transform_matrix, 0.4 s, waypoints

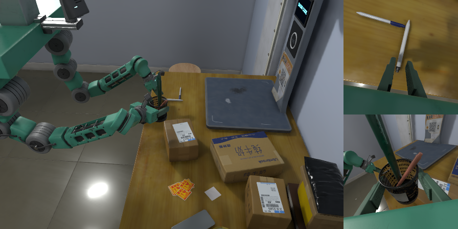R 534 -60 238, 46 83 -31, 88 -48 0, 75. L 503 299 28, 50 0 -87, -1 -100 0, 26. Base. Camera 659 -985 963, -6 77 -64, 100 7 0
right matrix: 0.150 0.878 0.455 0.534 0.273 -0.480 0.834 -0.060 0.950 -0.001 -0.312 0.238; gripper: 0.075
left matrix: 0.865 -0.008 0.502 0.503 -0.007 -1.000 -0.003 0.299 0.502 -0.001 -0.865 0.028; gripper: 0.026
base: 0.000 0.000 0.000

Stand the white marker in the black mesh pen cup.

right matrix: 0.150 0.878 0.455 0.534 0.272 -0.480 0.834 -0.060 0.950 -0.001 -0.311 0.239; gripper: 0.070
left matrix: 0.866 -0.016 0.500 0.505 -0.014 -1.000 -0.008 0.301 0.500 0.000 -0.866 0.002
